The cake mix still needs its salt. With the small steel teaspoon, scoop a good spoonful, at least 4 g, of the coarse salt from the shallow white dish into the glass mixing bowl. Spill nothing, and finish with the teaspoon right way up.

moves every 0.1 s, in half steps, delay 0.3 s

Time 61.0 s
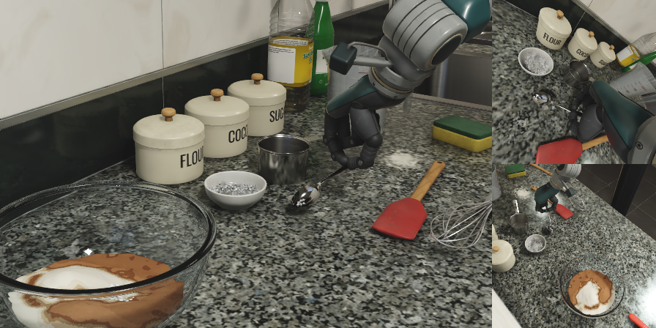C522 R536586452503600493450507586000t517536607i519553608m507545563r490543557l478542551e618514475

R504528499477502519500
R504528499480502516500
R504524499487500511500
R504518499
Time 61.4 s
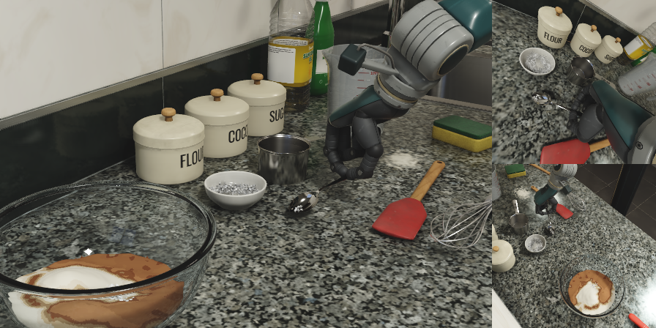C522 R536591452493598482449512585000t517536607i519553608m507545563r490543557l478542551e623515476

R504516499
R502516499
R502512499
R502508499
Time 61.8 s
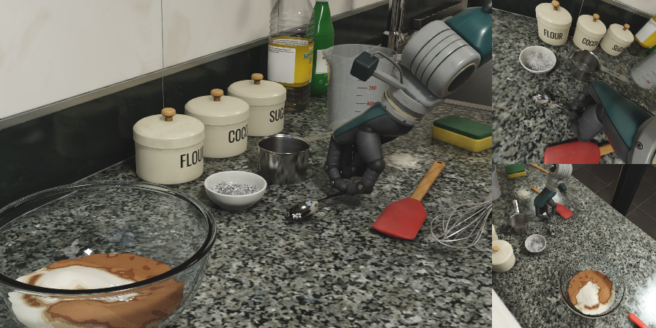C522 R536597452485595472449517584000t517536607i519553608m507545563r490543557l478542551e626515477

Rt502507496i501496499r499501499
hold
hold
R503498497t501506496i500497498
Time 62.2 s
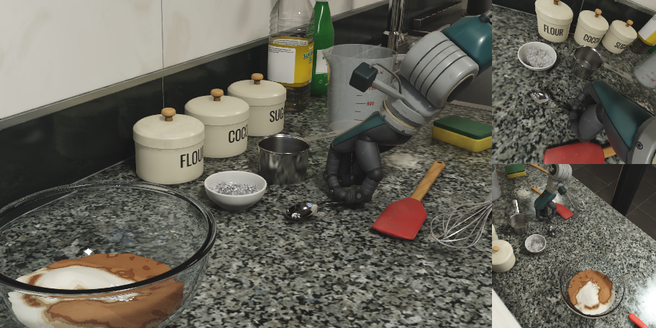C522 R536600452485595472449516584000t518536607i519552607m507545563r490543557l478542551e625515477

Rt500503498i500499499
Rt500499500i500501500
hold
Rt500498500i500502500
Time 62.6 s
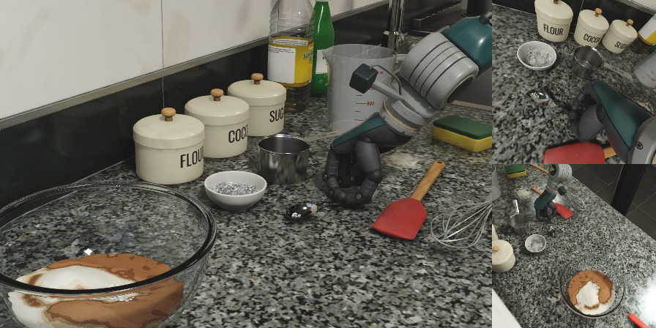C522 R536600452485595472449516584000t518536607i519552608m507545563r490543556l478542551e625515477

Rt500497500i500503500
Rt500495500i499505500m500500501r500500501
Rt500495500i499508500m500499505r500500503l500500503
Rt500498499m500498507r500498506l501498505
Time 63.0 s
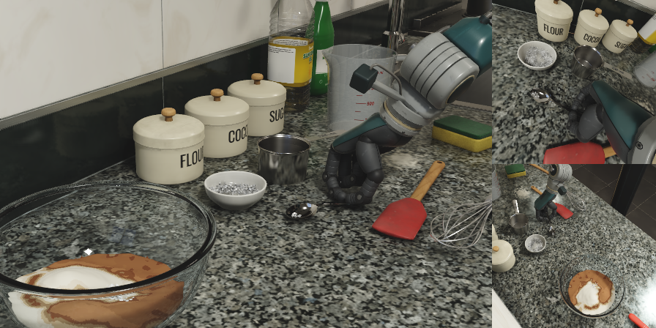C522 R536600452485595472449516584000t518535607i519553608m507545563r490543556l478542551e625515477

Ri499504500m500498508r501496505l501497504
Rt500501500m499500506r500498505l501498504
Rr500499503l500499504
Rl500500503
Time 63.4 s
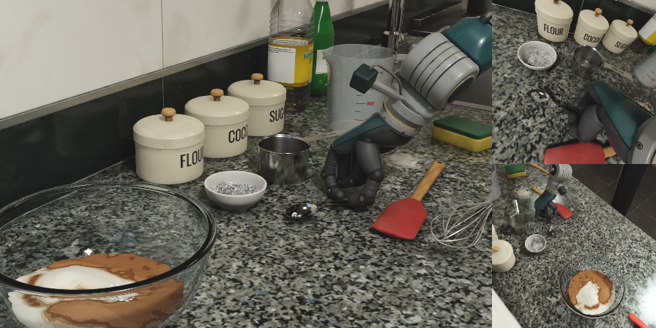C522 R536600452485595472449516584007t518530607i518561607m507544568r490543559l478541554e625515477

Rm500500501r500500502
hold
R502498499504502499500
R501498497512502498500m500500501
